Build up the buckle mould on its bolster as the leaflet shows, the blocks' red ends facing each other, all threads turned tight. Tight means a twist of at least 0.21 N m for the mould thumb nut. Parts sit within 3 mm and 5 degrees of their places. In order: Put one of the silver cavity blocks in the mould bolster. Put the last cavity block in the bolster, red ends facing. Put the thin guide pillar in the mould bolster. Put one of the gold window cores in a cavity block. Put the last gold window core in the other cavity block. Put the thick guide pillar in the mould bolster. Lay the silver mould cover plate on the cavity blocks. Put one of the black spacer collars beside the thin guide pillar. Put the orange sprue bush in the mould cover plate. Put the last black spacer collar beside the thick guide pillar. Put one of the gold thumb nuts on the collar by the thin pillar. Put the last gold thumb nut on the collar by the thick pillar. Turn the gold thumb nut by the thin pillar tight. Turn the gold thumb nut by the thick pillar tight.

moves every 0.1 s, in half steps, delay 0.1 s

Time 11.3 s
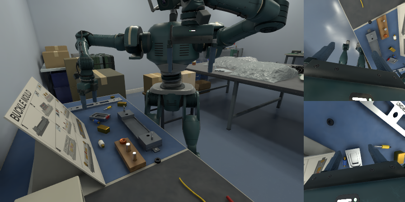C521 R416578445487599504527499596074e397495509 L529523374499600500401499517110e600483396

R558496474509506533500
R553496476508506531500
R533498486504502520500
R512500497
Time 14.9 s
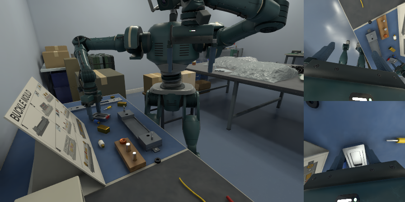C521 R422593440500600500531500595058e395502501 L529523373499600500401499517110e600483396

R507500521
R505500513
R502500506500500500511
hold
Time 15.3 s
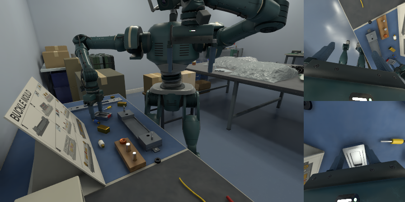C521 R423593444500600500531500595058e396500503 L529523373499600500401499517110e600483396

hold
hold
R502500499
R514500497
R527500491
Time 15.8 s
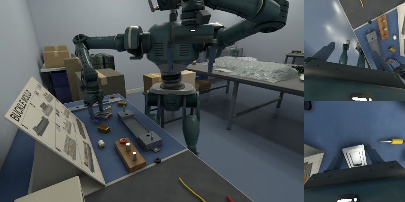C521 R423594444500600500531500595069e396500503 L529523373499600500401499517110e600483396

R534500488
R532500489
R519500494
R506500498
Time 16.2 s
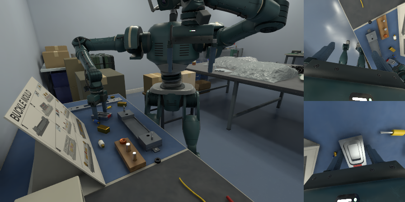C521 R429594442500600500531500595069e395504499 L529523373499600500401499517110e600483396

hold
hold
R500500500500500500460
R500500500500500500460
R500500500500500500460
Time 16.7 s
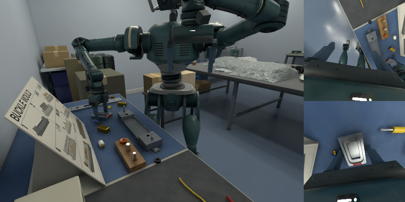C521 R430594441500600500531500595066e395505499 L529523373499600500401499517110e600483396

R501500502500500500460
R501500502500500500490
R501500502500500500490
R501500502500500500490
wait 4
R501480502
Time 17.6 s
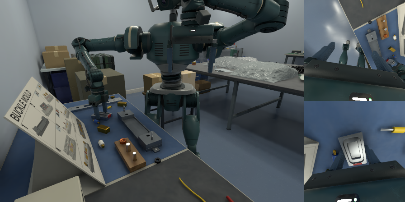C521 R430594441500600500531500595058e395504499 L529523373499600500401499517110e600483396

R503456501500502500500
R508428494500512500500
R521412489501524502500
R547422477501532502500
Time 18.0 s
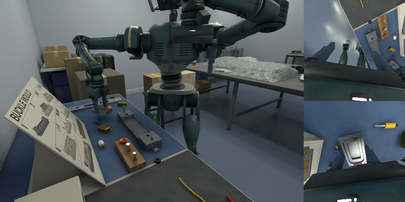C521 R431583441500600500537500593058e395502501 L529523374499600500401499517110e600483396

R570440465500532500500
R583456459500532500500
R586466458498532501500e505558401
R588484457497532499500e516554392
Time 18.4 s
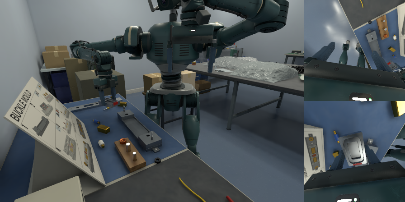C521 R447571433500600501559500581058e395509490 L529523373499600500401499517110e600483396

R588498457499532498500
R590514456502532499500
R585526459500532500500
R565546469499532498500
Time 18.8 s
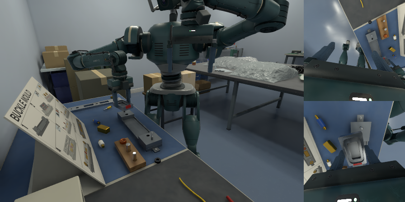C521 R466572424500600501576500565058e401522466 L529523373499600500401499517110e600483396

R542560481499530498500
R518544492499520498500
hold
R500498500
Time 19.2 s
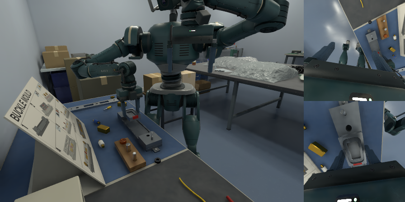C521 R474583420500600500586500550058e408532457 L529523373499600500401499517110e600483396

hold
hold
R500504494
R500510489
R501512491
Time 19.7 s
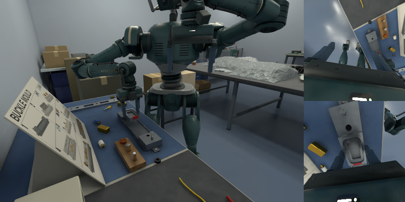C521 R474583420500600500586500550058e408532457 L529523373499600500401499517110e600483396

R500512496
R502510499
R502508499
R500504500
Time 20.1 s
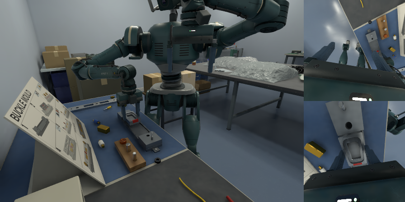C521 R474586418500600500586500550058e409533457 L529523373499600500401499517110e600483396

hold
hold
hold
R500504500
R500512500
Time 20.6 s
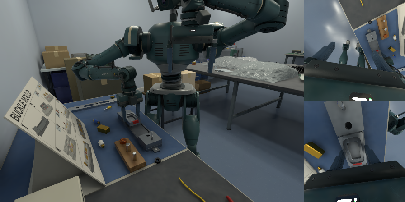C521 R474587418500600500586500551058e409534457 L529523373499600500401499517110e600483396

R500514500
R502512499
R500508500
hold
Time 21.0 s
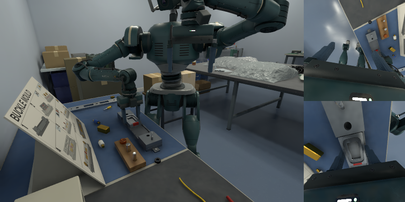C521 R474590418500600500586500550058e410535458 L529523374499600500401499517110e600483396

R498502501500500500500
hold
R500504500500500500512
R500502500
R500500500
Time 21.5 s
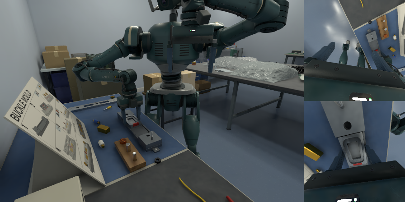C521 R474591418500600500586500550066e410535458 L529523374499600500401499517110e600483396

hold
R500498500
hold
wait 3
R500478500 L523494529
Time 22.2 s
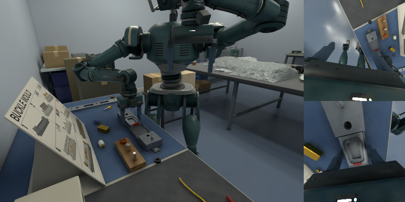C521 R474591418500600500586500550070e410535458 L529523374499600500401499517110e600483396

R498454501500500500512 L547486561499500498500
R490430502500498500500 L560482573
R474420504500496500500 L558482571
R443430508 L556482572
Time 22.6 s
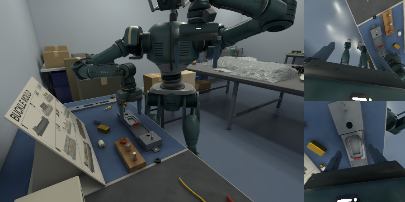C521 R473582418500600500586500551082e408532457 L537520384500600500402500517110e609482399

R417446515501496502500 L556484574
R403452516 L556482574e561492533
R403454516500496500500 L552484567e555490534
R401456517 L533490543
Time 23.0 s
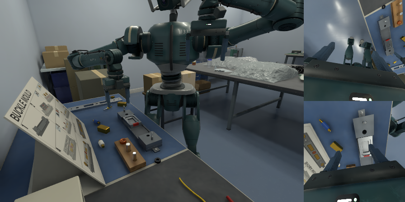C521 R457568421500600500585500553082e400520469 L549517399500600499402500517110e622481405

R402456514500496500500
R402454514 L501500502
R402454514501496502500
R403458516501496502500
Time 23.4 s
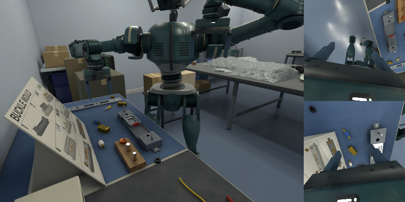C521 R436558424501600500584500555082e395508488 L554516404500600500402500517110e626481408

R403464516
R402476514500498500500
R402490514500496500500
R405504515
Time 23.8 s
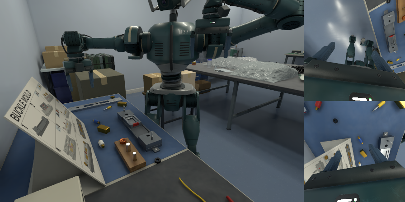C521 R414550428500600499582500557082e396500501 L554516405500600500401500517110e626481408

R405516515501496502500
R404532514501496502500
R402542514500496500500
R404546514
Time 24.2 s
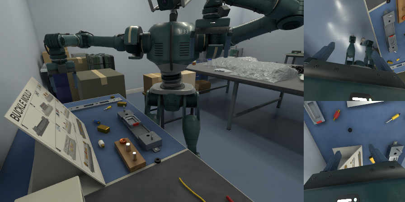C521 R393554432500600500581500559082e397496506 L554516405500600500401500517110e626481408

R404548514498498501500
R404550514498496501500
R404550514
R404552514501496502500
